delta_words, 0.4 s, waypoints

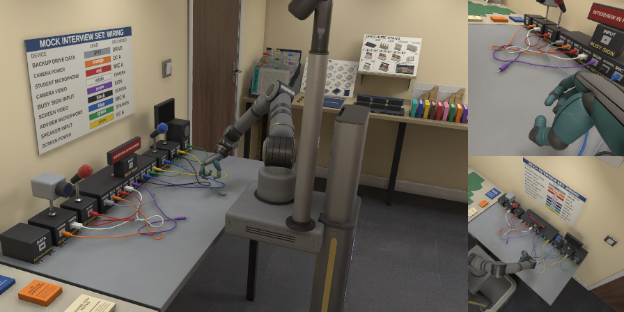R -63 733 1617, 11 84 -53, -97 -1 -22, 10, tips 14 24 90, 15 56 92, 6 36 62. Base. Camera 806, 1 36 93, 100 -4 0

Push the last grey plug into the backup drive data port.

R right 20 down 14 away 53 ccw 23 tipright 1 close 1t500499500i500500500m500500500 B500500500
